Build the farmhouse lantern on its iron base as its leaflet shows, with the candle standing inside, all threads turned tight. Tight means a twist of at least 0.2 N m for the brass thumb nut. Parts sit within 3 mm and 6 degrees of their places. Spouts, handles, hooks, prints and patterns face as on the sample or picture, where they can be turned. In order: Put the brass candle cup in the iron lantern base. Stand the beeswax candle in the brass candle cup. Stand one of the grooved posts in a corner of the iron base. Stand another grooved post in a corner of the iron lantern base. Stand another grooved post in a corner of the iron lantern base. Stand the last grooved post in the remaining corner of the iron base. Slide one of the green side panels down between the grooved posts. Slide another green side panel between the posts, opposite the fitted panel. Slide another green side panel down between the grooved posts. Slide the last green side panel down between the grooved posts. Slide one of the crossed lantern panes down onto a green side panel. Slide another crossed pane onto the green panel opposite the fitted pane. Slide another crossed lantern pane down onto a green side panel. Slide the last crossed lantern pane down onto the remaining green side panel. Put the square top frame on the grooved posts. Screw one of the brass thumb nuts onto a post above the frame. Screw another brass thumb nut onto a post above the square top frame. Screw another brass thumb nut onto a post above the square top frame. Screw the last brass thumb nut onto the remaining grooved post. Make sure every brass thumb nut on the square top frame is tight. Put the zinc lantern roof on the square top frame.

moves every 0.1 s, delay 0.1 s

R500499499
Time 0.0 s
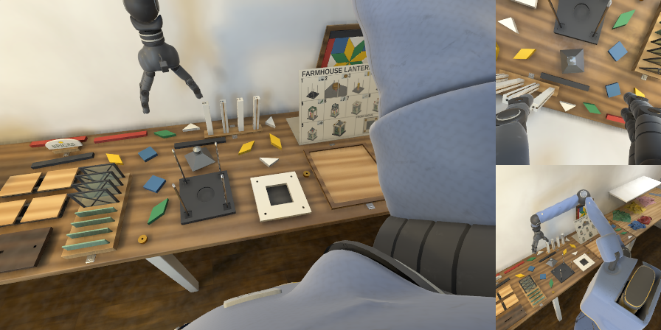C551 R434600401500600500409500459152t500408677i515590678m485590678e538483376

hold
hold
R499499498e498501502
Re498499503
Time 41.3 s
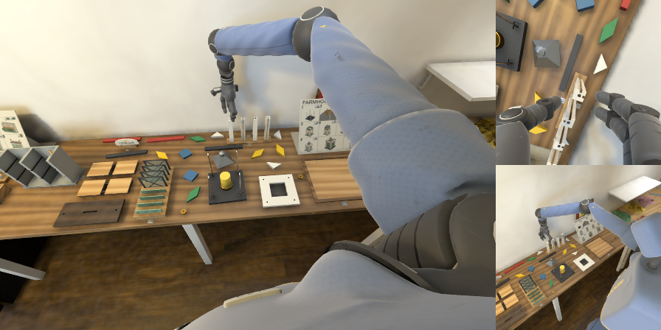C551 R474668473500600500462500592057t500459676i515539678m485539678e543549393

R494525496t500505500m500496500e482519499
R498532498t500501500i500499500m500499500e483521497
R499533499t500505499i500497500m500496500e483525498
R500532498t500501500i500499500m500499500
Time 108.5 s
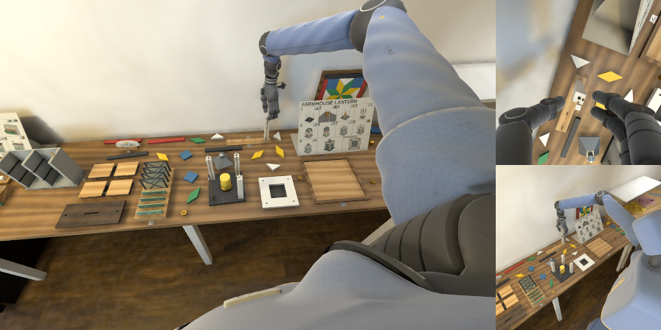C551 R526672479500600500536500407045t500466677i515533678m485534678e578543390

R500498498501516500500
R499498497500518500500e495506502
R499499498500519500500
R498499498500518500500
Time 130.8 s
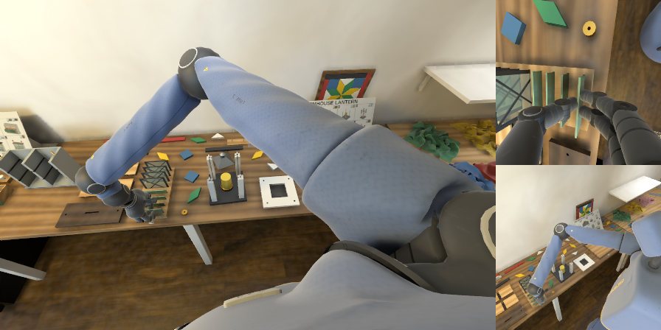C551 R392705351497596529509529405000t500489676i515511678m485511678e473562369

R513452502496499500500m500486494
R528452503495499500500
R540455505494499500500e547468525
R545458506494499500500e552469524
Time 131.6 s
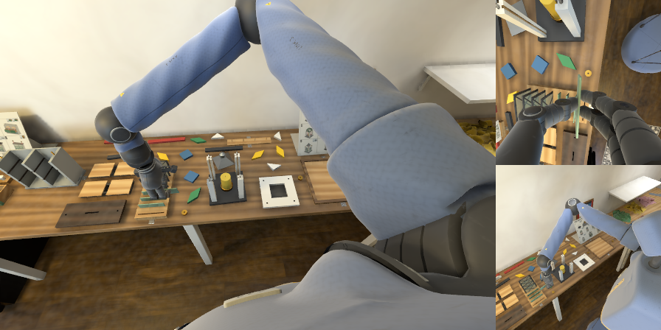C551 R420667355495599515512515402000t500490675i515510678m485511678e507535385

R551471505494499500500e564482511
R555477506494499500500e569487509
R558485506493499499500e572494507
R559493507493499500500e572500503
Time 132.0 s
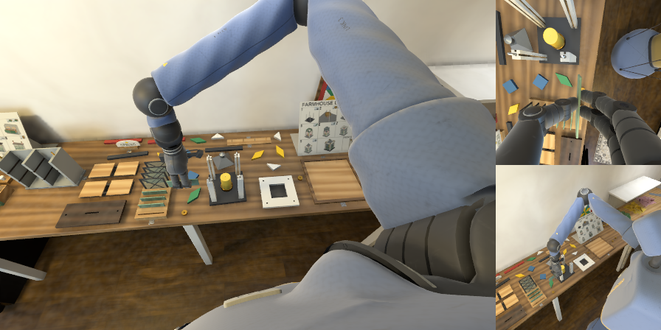C551 R443656358494600506513507401000t500490675i515510678m485511678e535527391

R558498506494499500500
R556501506494499500500
R551504505495499500500
R544508504496499499500e550508493
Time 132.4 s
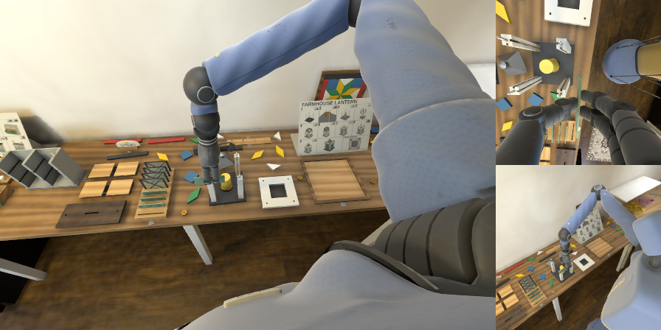C551 R465656361493600498515499401000t500490675i515510678m485511678e566528391

R530512502497499499500e533509495
R513516500e515512499
R503515499
R499507499t500516493i500485493
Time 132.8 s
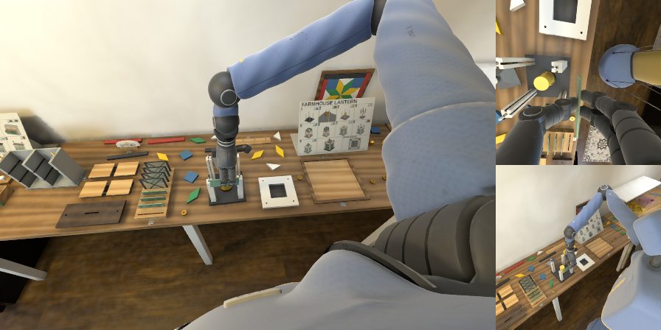C551 R478661363493600493516494401000t500490675i515510678m485511678e580532389

R499500499
hold
hold
hold
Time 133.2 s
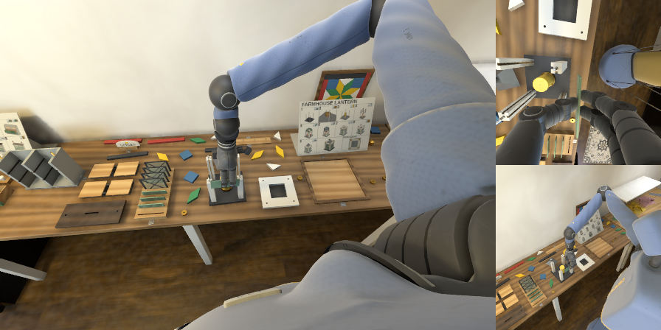C551 R479664363493600493516494401000t500490676i515510678m485511678e580533389

hold
hold
hold
R498498498
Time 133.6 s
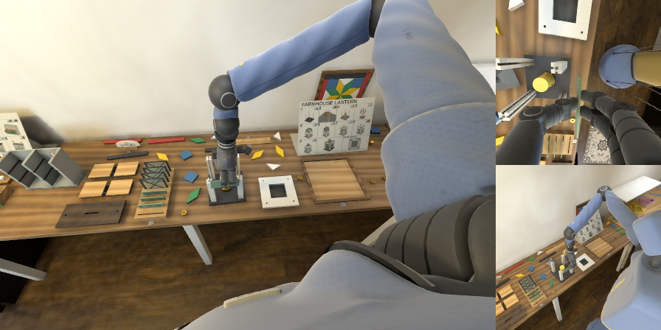C551 R479664363493600493516494401000t500490676i515510678m485511678e580533389

hold
hold
hold
R499500506499501500500
R497501514
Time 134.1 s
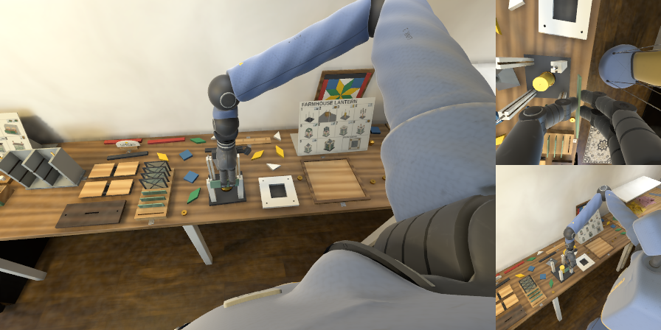C551 R478664363493600493516494401000t500490676i515510678m485511678e580533389

R496502519
R496502521500501500500
R497501519
R498500514e501499500
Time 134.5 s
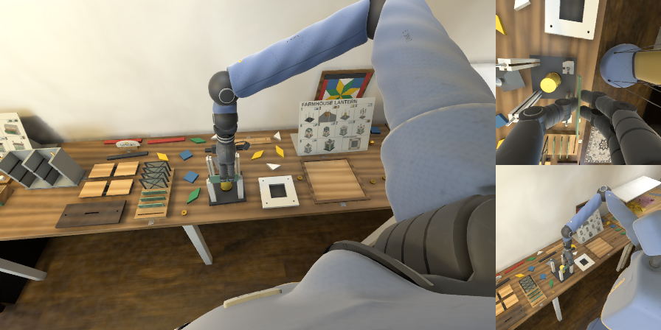C551 R477665370493599492515493401000t500490676i515510678m485511678e580534389

R499499506500500500500
hold
R499499498
hold
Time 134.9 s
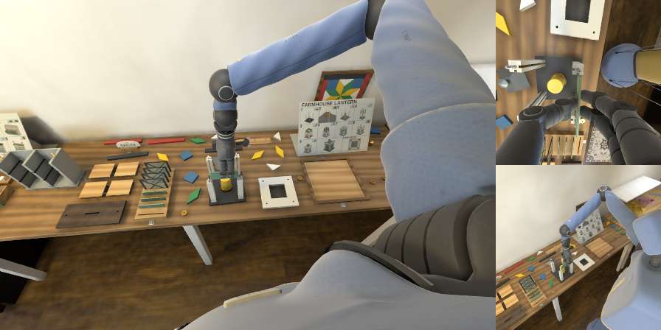C551 R477666375493599492514493401000t500490676i515510678m485511678e580534389

hold
hold
R500500499
R500502500501500500500
R499503500
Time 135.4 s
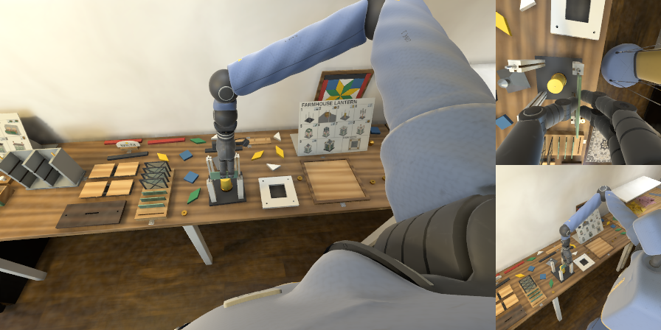C551 R477666375493599492514493401000t500490676i515510678m485511678e580534389

R499503499
R500503498
R501503498
R500503499500500499500
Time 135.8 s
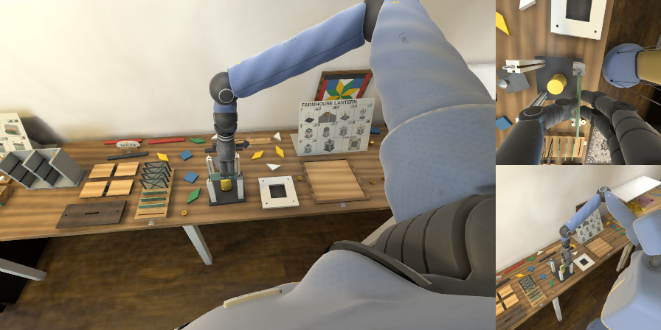C551 R477668375493599492514493401000t500490676i515510678m485511678e579536390

R499503499501500497500
R497503498501500496500
R496503498501500496500
R497503498501500496500
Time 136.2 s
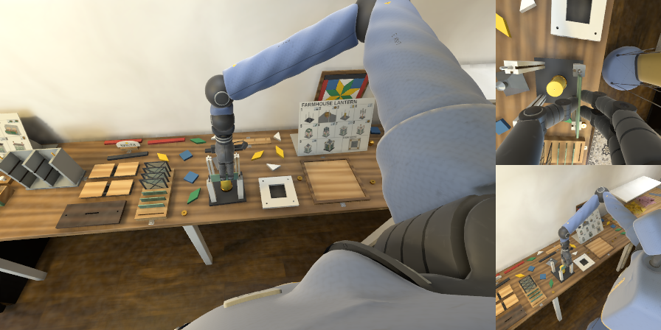C551 R476670375497600493514493401000t500490676i515510678m485511678e575536391

R499503499501500497500
R499502499500500498500
hold
hold
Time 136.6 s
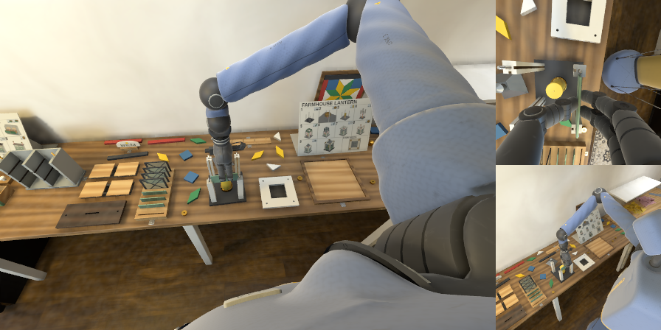C551 R476672375501600493514493401000t500490676i515511678m485511678e570536391

hold
R499510498501500500500t500511495i500487494m500488495
R499522498503500500500t500509496i500489495m500490496
R500529497508500501500t500507497i500491496m500492497e493517502
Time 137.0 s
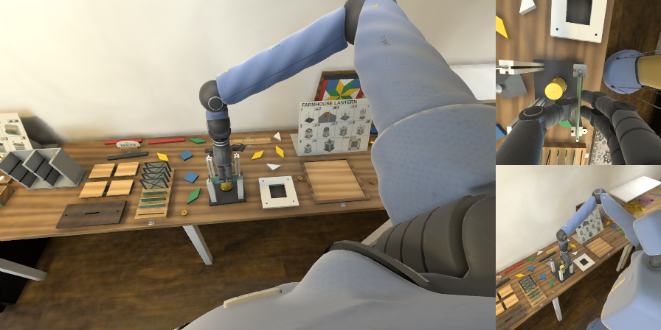C551 R476675375502600494514494401000t500490676i515510678m485511678e570538392

R500530497514500502500t500506498i500492496m500493497e491516502
R501531496517499503500t500505498i500493497e490519502
R500530496518499503500t500505498m500494497
R500530496518500503500t500505498i500493497m500494498
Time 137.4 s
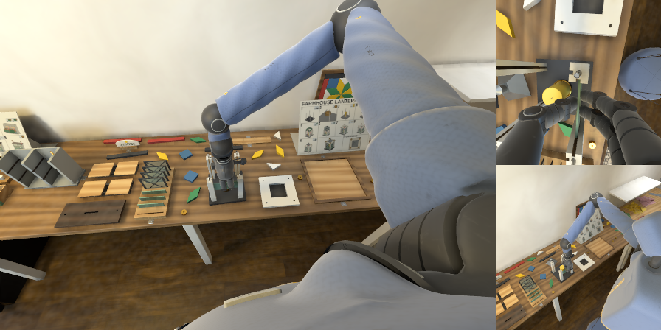C551 R476686375499599511514511402000t500489676i515511678m485511678e565543393

R500530496517500503500t500504498e487538501
R500530497513500502500i500494497m500495498e496545499
R500529498509500501500i500495498e499539499
R499520499t500506498
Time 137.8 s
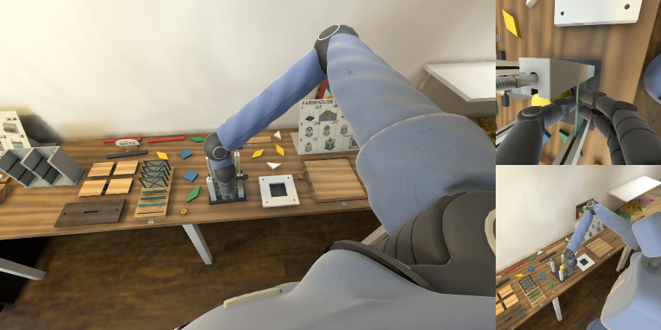C551 R477699375495594533513534407001t500487677i515511677m485511678e559558394

R500513499
R499504499m500496499
hold
Ri500496499
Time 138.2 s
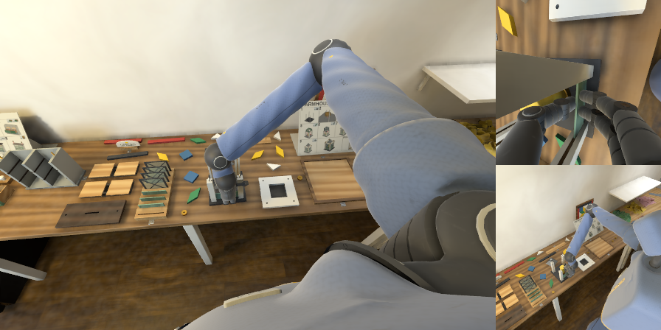C551 R476707374495593537513538408001t500487677i515510677m485511677e557566393

hold
R499499499
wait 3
Rt500505497i500497499m500497499
Rt500502499i500499500m500499500
Rt500499500i500501500m500501500
Rt500498500i500502500m500502500
Rt500497500i500503500m500503500
Rt500496500i500504500m500504500
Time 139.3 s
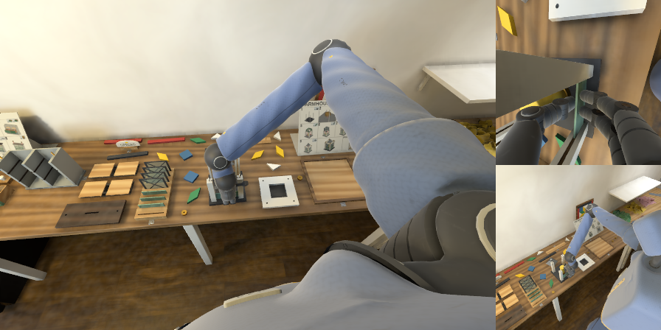C551 R476707374495593537513538408005t500484677i515512677m485513678e557566393

hold
hold
R500497498
R500490499i500501500m500501500
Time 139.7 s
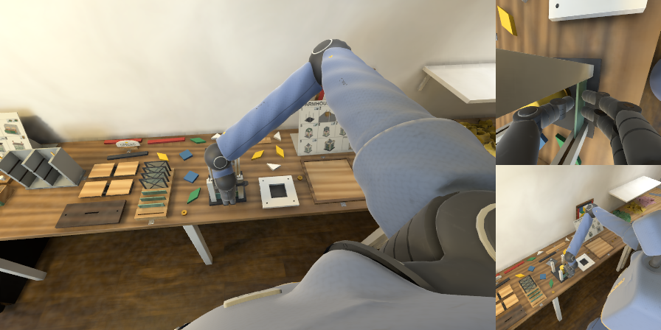C551 R476707374495593537513538408012t500481677i515515677m485516678e557566393

R500479500
R499465500497500499500i500501501
R499453499493500499500e518464501
R499444500490500499500t500501499
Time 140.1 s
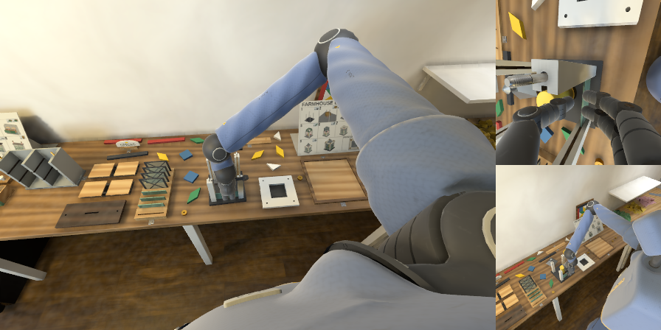C551 R476696375495594534513535407013t500481677i515517678m485517678e559560393

R499440501489500498500
R497440500489501498500e520458496
R495442499491501498500e511460495
R477457496e488474499
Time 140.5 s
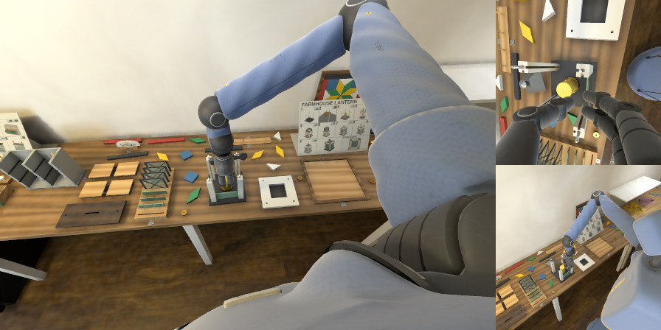C551 R476671375497598520513520403012t500482676i515517678m485517678e568541392

R455477492e455488502
R441492489502501499500e436496503
R439498488e437501501
R441500487502501500500e440503498
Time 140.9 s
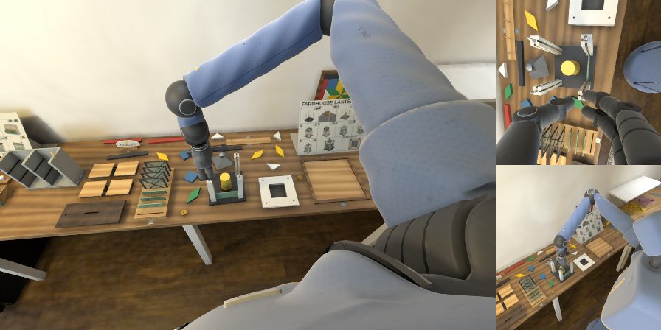C551 R456662372498598519513519403012t500482676i515517678m485517678e551533392

R443502488503501501500e441505495
R445508488503500501500
R446515489503500501500
R447523489503501501500
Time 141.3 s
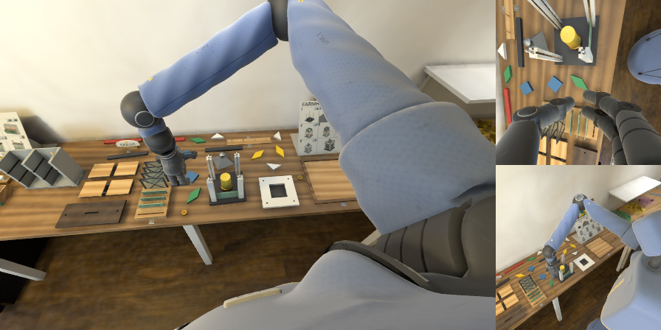C551 R432665367498598522512522403012t500482676i515517678m485517678e524535390

R449529490503501501500e448524487
R452532490503500501500
R454534490503500501500
R457534491503500501500
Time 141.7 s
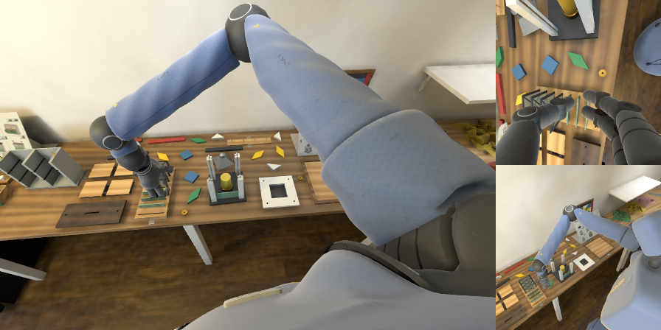C551 R410678363498597525510526404012t500482676i515517678m485517678e501545384

R460532492503500502500
R466531493
R473530494502500501500e473523484
R484526497
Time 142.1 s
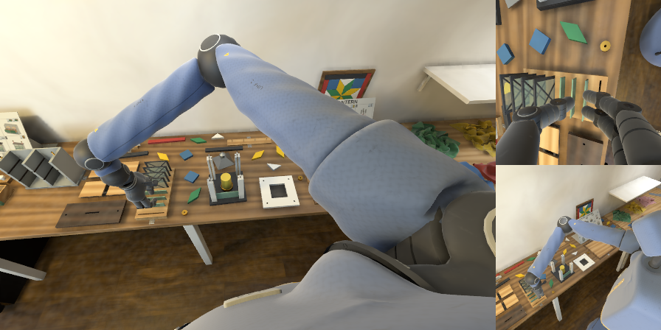C551 R395691360498596528510528404012t500482676i515517678m485517678e484558376

R493522498501500501500
R500513499
R501504499
R501500499
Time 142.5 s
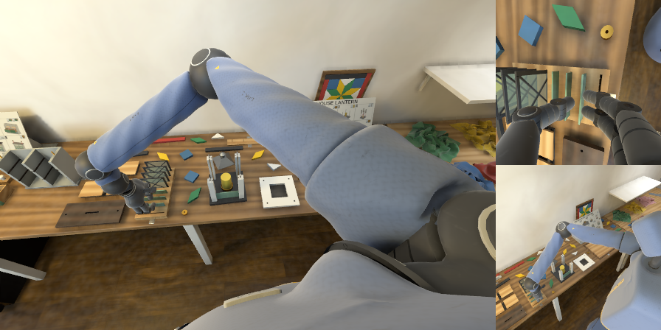C551 R391701360497596529509529405012t500482676i515517678m485517678e478564372

hold
hold
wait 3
R501499499
hold
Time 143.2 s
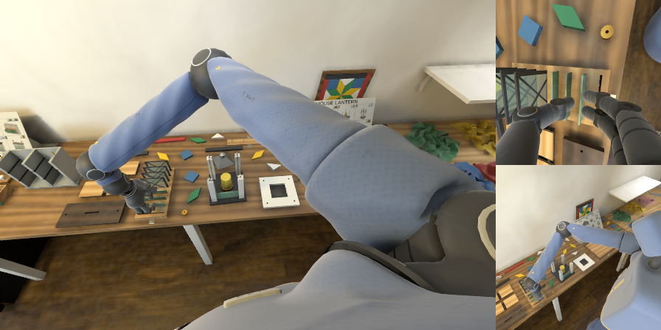C551 R391701360497596529509529405012t500482676i515517678m485517678e479564373

hold
hold
R499507500
R498516501500501500500
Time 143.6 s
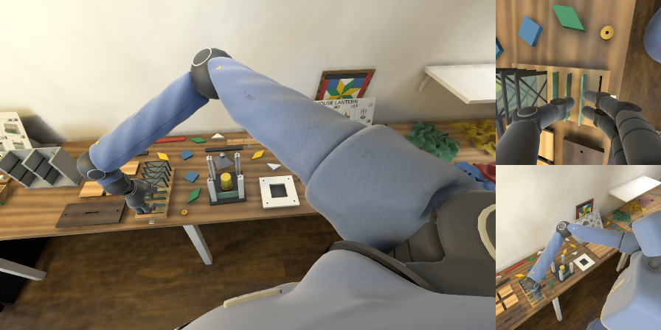C551 R391701360497596529509529405012t500482676i515517678m485517678e479564373

R499518500
R500515500
R500509499
R500502499
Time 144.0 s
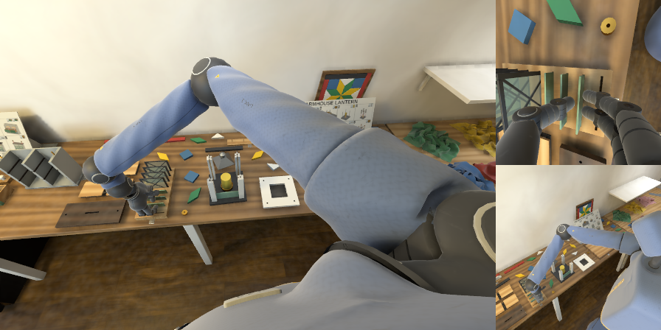C551 R391708360497596529508529405012t500482676i515517678m485517678e478570372

hold
hold
Rt500503500i500495500m500497500
Rt500504500m500496500
